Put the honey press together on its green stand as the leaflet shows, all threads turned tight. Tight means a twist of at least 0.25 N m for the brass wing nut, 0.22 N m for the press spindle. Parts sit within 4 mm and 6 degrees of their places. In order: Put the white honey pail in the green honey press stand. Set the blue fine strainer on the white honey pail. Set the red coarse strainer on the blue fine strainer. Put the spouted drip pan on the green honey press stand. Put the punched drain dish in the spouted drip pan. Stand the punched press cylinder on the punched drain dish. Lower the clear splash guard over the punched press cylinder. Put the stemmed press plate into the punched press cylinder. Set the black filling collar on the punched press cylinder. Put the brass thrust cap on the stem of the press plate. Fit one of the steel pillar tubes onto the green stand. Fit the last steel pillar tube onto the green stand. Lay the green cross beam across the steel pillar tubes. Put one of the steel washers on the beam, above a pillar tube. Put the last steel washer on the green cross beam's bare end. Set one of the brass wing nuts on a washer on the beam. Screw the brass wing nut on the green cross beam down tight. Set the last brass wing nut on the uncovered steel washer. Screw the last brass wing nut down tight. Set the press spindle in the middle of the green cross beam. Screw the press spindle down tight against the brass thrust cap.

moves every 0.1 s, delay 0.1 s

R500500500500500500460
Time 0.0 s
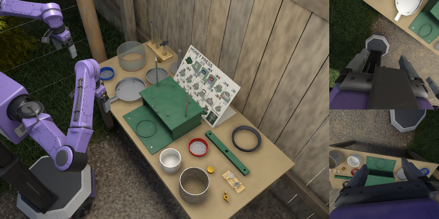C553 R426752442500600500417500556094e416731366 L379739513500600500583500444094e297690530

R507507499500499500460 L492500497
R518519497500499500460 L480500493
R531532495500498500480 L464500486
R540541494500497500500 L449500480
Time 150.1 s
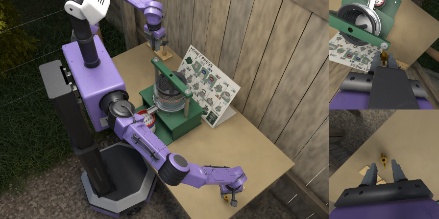C553 R573841372500600500401500488042e507736358 L487746527500600500423500563022e421688578

hold
hold
L500500501
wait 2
L501522501
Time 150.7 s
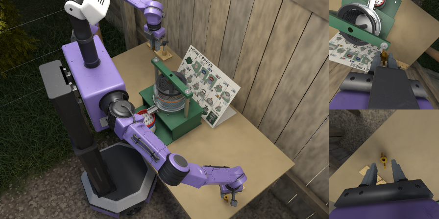C553 R573841372500600500401500488042e507736358 L487746527500600500423500563022e421688578

L501542501
L500546500499501500500
L500533500
L500517501
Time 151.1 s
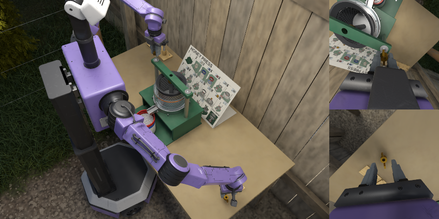C553 R573841372500600500401500488042e507736358 L487758527500600500423500564022e423692580

hold
L499503501
L498502500
L498501499
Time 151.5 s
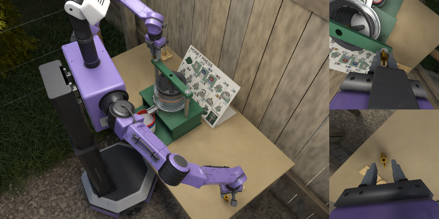C553 R573841372500600500401500488042e507736358 L487761527500600500423500564022e423693581

L499502498
L501502498
L502501499
L502500501
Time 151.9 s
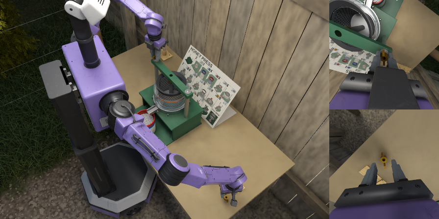C553 R573841372500600500401500488042e507736358 L487761527500600500423500564022e424693581

L501501502
L501502501
L500504500
L500505500
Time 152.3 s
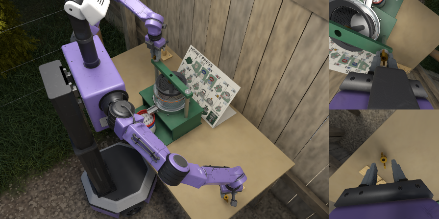C553 R573841372500600500401500488042e507736358 L487762527500600500423500564022e424694581

L500506500500504499500
L500504500500523500500
L500502500500545500500
L501502500500561500500
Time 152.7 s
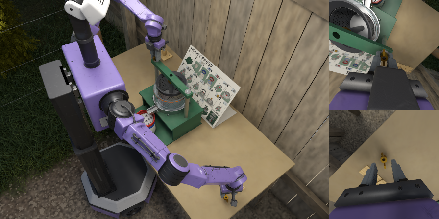C553 R573841372500600500401500488042e507736358 L487763527500600500428500569022e424694581

L501502500500568500500
L501502500500570499500
L501502500500567499500
L501502499500548500500
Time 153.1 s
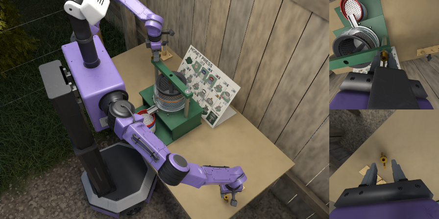C553 R573841372500600500401500488042e507736358 L487763527500600500494500600022e424693581

L501502499500526500500
hold
hold
hold
